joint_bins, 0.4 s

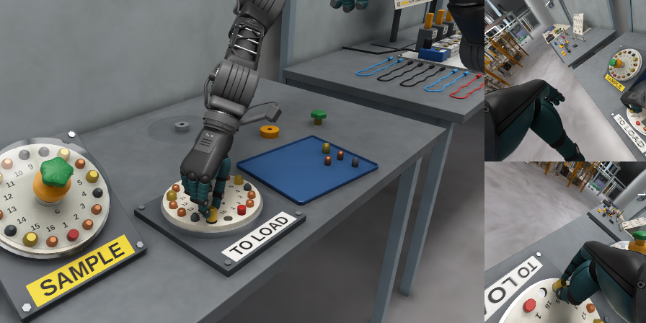R joints 29 19 -50 72 14 -48 34, 592 -104 68, 0 -1 -100, 98 21 0, 7, tips 15 30 124, 16 60 125, 7 44 63, -10 42 56. L joints 27 -7 -20 122 -11 -115 15, 499 94 436, 0 0 -100, -100 0 0, 96, tips 15 12 123, 21 -106 124, 4 -106 125, -13 -107 122. Torso joints 562. Base. Camera 1038 378 507, -65 -60 -47, -68 73 1

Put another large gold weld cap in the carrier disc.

128 126 128 121 127 134 128 0 128 128 128 128 128 128 128 128 128 128 128 128 128 128 128 128 128 128 128 255 128 128 128 128 128 128 128 128 128 128 128 128 128 128 128 128
